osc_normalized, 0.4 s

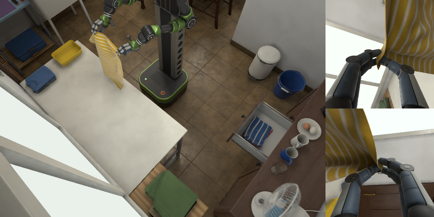R 516 -104 711, 98 22 -3, 3 0 100, 0, tips 0 -4 142, 12 5 144, -12 6 145. L 501 110 660, 97 -25 -3, -9 -23 -97, 0, tips 0 3 141, 12 -4 144, -12 -6 145. Base. Camera 963 999 1827, -28 -31 -91, -69 72 -3

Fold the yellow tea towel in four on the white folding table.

[-0.005, -0.007, 0.035, 0.000, -0.038, 0.056, 1.00, 0.000, 0.000, 0.000, 0.000, 0.000, 0.000, 0.000, 0.000, 0.000, 0.049, 0.026, 0.236, 0.235, -0.098, -0.006, 1.00, 0.000, 0.000, 0.000, 0.000, 0.000, 0.000, 0.000, 0.000, 0.000, 0.000, 0.000, 0.000]
